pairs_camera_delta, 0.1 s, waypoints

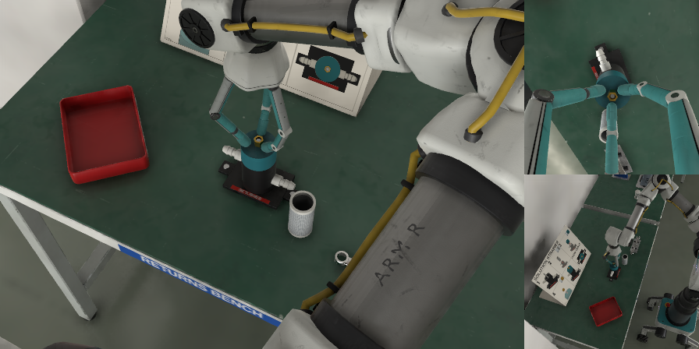R -7 -55 910, 1 56 83, 98 -17 11, 20, tips 0 -17 200, 15 8 199, -14 9 200. Base. Camera 845, 0 -56 -83

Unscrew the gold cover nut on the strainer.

position x=-1 y=+0 z=-1 rotation rx=+0.1 ry=-0.1 rz=-0.3 grip=-5 thumb thumb_x=+0 thumb_y=+5 thumb_z=+0 index index_x=-4 index_y=-2 index_z=+0 middle middle_x=+4 middle_y=-3 middle_z=+0 | base forward=+0 left=-1 turn_left=+0.0
